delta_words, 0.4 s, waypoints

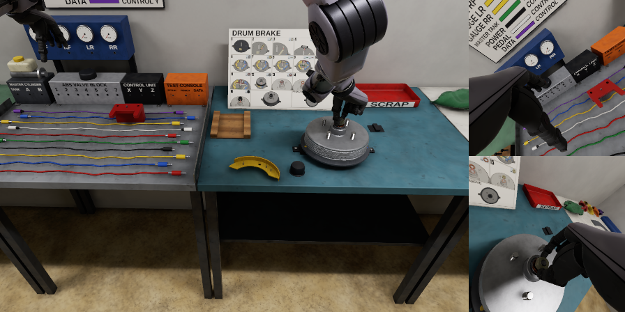R 321 514 814, -1 100 0, 80 1 60, 10, tips 14 29 125, 22 63 126, 5 45 63, -12 43 55, -28 40 51. L -544 334 927, 0 100 0, -1 0 -100, 96, tips 15 12 123, 26 -105 124, 5 -106 125, -16 -106 122, -40 -102 103. Base. Camera 635, -1 63 78, 100 1 0

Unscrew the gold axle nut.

R near 1 cw 17 open 3t500498500i500503500m500500500r500499500l501499502 L right 0 B500500501
